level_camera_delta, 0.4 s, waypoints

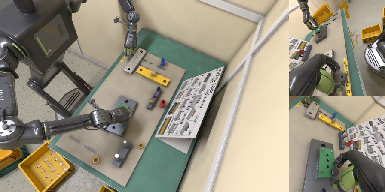R -66 886 330, 0 100 -1, 78 1 62, 37, tips 15 21 124, 24 73 125, 7 73 126, -10 40 66, -21 39 60. L -47 928 820, 0 100 0, 13 0 99, 36, tips 15 -21 125, 24 -72 126, 6 -72 125, -10 -40 66, -21 -39 60. Base. Camera 972, 6 88 46, 100 -7 0

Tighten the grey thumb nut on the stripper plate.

R500500501500427500499t500500500i500500500m500500500r500500500l500500500 L500500500500500500501t500500500i500499500m500500500r500500500l500500500 B500500500
